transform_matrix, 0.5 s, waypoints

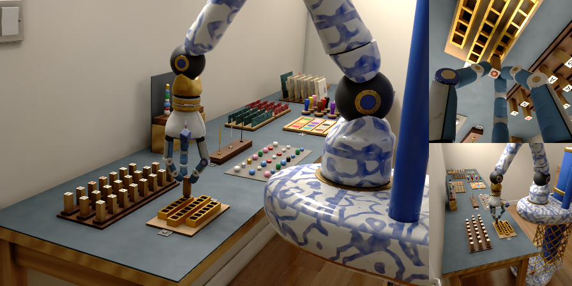R 415 87 73, 2 0 -100, 100 0 2, 11, tips 0 -24 147, 7 4 146, -7 4 146. Base. Camera -155 1070 482, 43 -86 -28, -89 -46 4
matrix: -0.004 1.000 0.018 0.415 1.000 0.003 0.004 0.087 0.004 0.018 -1.000 0.073; gripper: 0.011; thumb: 0.000 -0.024 0.147; index: 0.007 0.004 0.146; middle: -0.007 0.004 0.146
base: 0.000 0.000 0.000

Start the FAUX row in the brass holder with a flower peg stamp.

matrix: -0.004 1.000 0.020 0.415 1.000 0.004 0.004 0.087 0.004 0.021 -1.000 0.069; gripper: 0.000; thumb: 0.000 -0.021 0.146; index: 0.006 0.004 0.145; middle: -0.006 0.003 0.145
